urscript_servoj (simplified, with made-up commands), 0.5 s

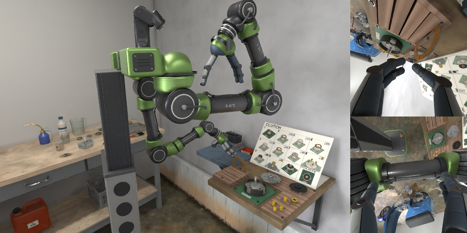R joints 0 79 129 0 112 0, 261 -219 1487, 0 0 -100, 100 0 0, 126, tips 0 -75 146, 12 74 147, -12 74 147. L joints 2 0 114 9 -63 -123, 582 127 989, 35 -66 -66, 78 60 -18, 13, tips 0 16 145, 12 -15 147, -12 -15 147. Torso joints 681. Base. Camera -168 -888 1576, 33 90 -27, 93 -35 -4
right: servoj([-0.0086, 1.3858, 2.2457, -0.0052, 1.9546, 0.0053])
right: rq_move(0)
right: set_thumb([0.000, -0.075, 0.146])
right: set_index([0.012, 0.074, 0.147])
right: set_middle([-0.012, 0.074, 0.147])
left: servoj([0.0305, -0.0028, 1.9885, 0.1633, -1.0985, -2.1404])
left: rq_move(228)
left: set_thumb([0.000, 0.016, 0.145])
left: set_index([0.012, -0.015, 0.147])
left: set_middle([-0.012, -0.015, 0.147])
set_torso([0.681])
set_base([0.000, 0.000, 0.0000])

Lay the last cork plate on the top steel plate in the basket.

right: servoj([-0.0088, 1.3861, 2.2460, -0.0052, 1.9537, 0.0055])
left: servoj([0.1209, 0.1443, 1.8582, 0.3831, -1.1733, -2.6886])
left: rq_move(229)
set_base([0.000, 0.000, 0.0002])
